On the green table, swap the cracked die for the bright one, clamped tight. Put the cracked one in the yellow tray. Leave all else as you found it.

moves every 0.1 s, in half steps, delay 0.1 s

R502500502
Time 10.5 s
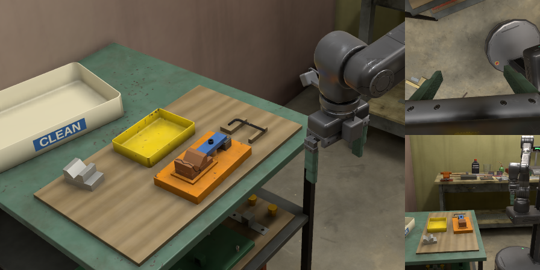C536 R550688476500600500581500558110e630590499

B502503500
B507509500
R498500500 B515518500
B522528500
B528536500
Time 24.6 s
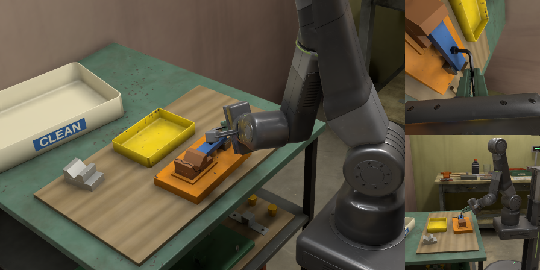C536 R499712548466549580481413546006e539594504

hold
R502498500
hold
R504496497
hold
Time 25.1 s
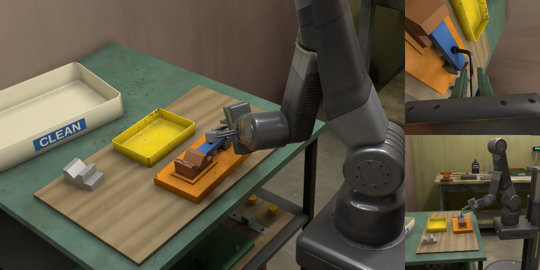C536 R499712548466549580481413546017e539594504

R502498498
hold
hold
R502498498493500497500
R505496493487500494500
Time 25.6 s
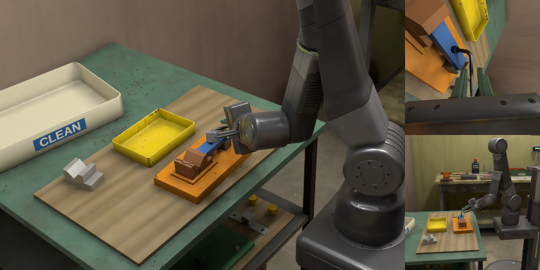C536 R499711547467550580480413546017e539594503

R508494488478500492500
R509496484471500487484
R511502484467500486500
R511510484465500486500
R510512486467502486500
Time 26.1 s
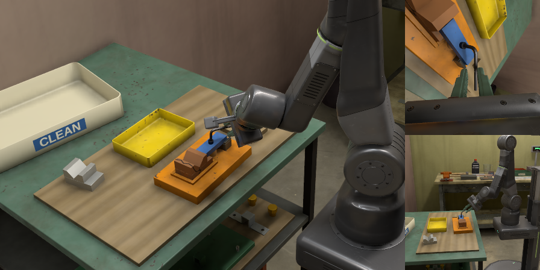C536 R501711544473571565472430565013e556589497

R512512488467500486500
R515512493469500487500
R516510501474500489500
R515508514480500491500
R513506526484502493500
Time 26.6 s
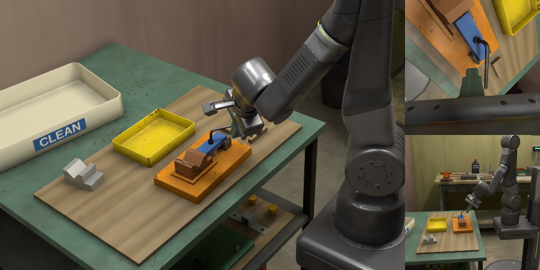C536 R504714542482589542465454582000e562588494

R504502534486502492500
R495500538486500492500
R483500540484500493500
R471500542482500491500
R454500537478500490500
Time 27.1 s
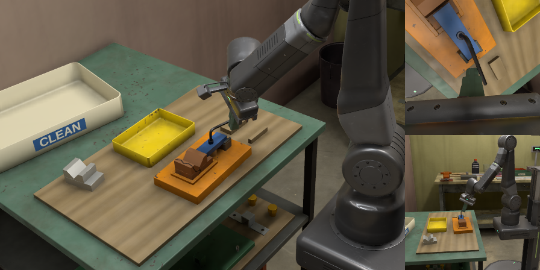C536 R503715552488595529463469588000e558589498

R440500527475500488500
R430500507471500487500
R428500485471500487500
R436500461478498492500
R449500442485494495500
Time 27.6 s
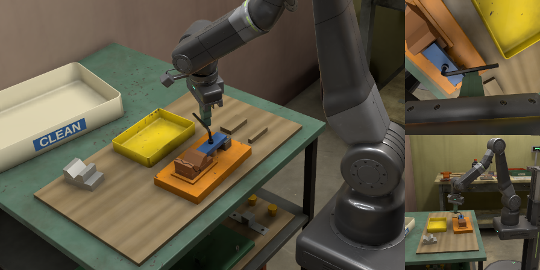C536 R485715554499600505461495592000e541594507

R471498430493494497500
R490498425498492500500
R519498427500492502500
R544498439500492500500
R562498462498492500500
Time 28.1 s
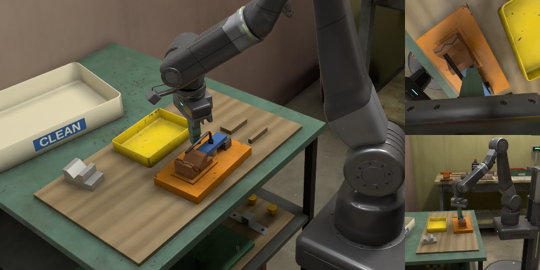C536 R482715535500600500455500589000e540594502

R573500489498492500500
R573500519500492500500
R561498542500492500500
R538500562500494500500
R513500573500494500500
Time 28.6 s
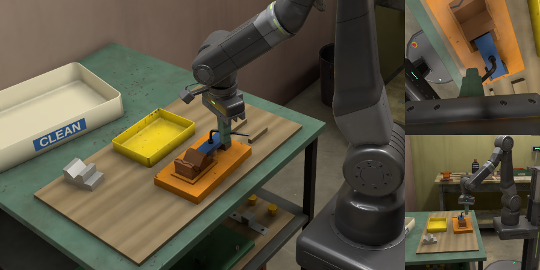C536 R499715538500600500448500586000e552590499

R484500570500492498500
R458500559502492500500
R438500538502492500500
R429498511500492500500
R432498482500492500500
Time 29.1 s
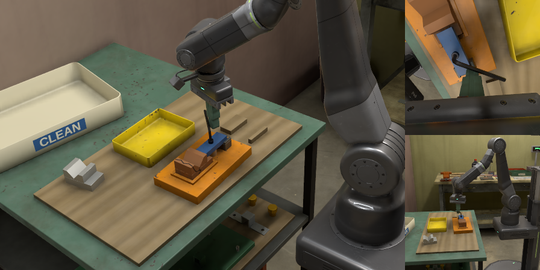C536 R490715553501600500442501582000e543594507

R443500458500492500500
R464500437500492502500
R489498429500492502500
R518496430500494502500
R542498439500494500500
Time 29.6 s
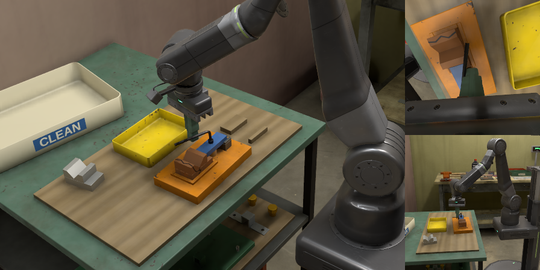C536 R480715539500600500436500577000e538595504

R562500460500492500500
R570500485500492500500
R569498512498492500500
R561498532498492500500
R542500541500494500500
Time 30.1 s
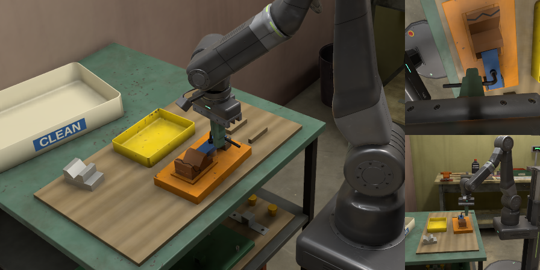C536 R496715534500600500431500572000e550591499

R524498540
R511484528500496498500
R503470514500494498500
R483460497502492500500
R460460483502492500500
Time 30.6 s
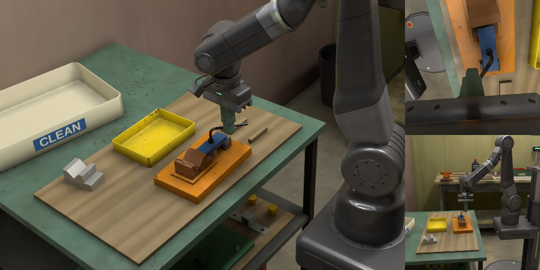C536 R500711542501600499427501569000e554590500

R436478471500492500500
R420500464500490500540
R427514458500490500540
R443520458500492500540
R465520466498496502540
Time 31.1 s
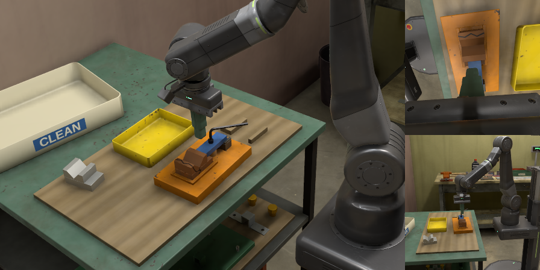C536 R483708532501600500422501562000e547591499

R482514477498498502540
R494506489500500502540
R499502496500500500526
R502500500
hold
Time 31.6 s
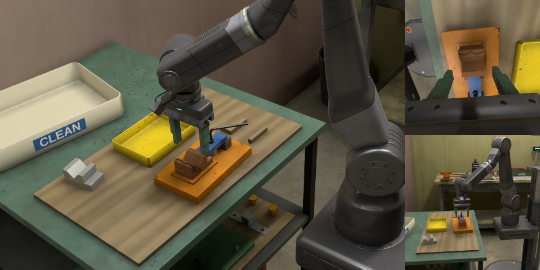C536 R479711528501600500421500561070e542593498

hold
hold
R502514500
R502532500
R500550500500498502500
R500558500
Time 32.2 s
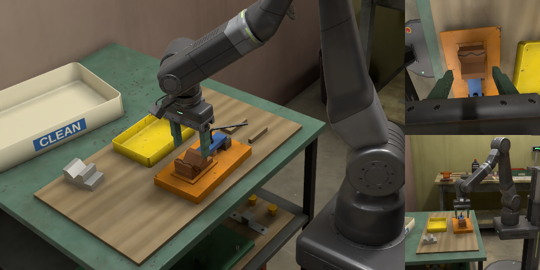C536 R479715528501600500421501561070e540594498

R502548500
R502528500500500500460
R502512500500500500460
R502504500500500500460
hold
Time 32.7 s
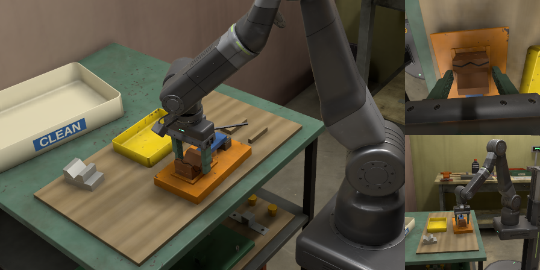C536 R479725528500600500420500560070e532596500

hold
R502500500500500500460
R500500500500500500490
R500500500500500500490
R500500500500500500490
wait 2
R502494502495500505500
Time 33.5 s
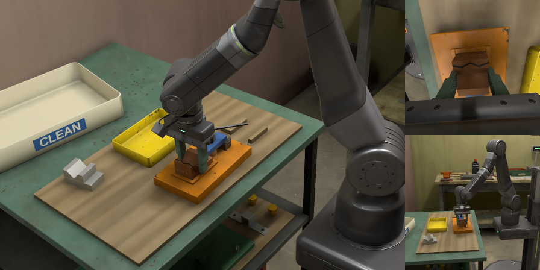C536 R479725528500600500420500560050e532597500

R502490502489500508500
R503486504486500511500
R502484502488500510500
R500484500491500508500
R497488494
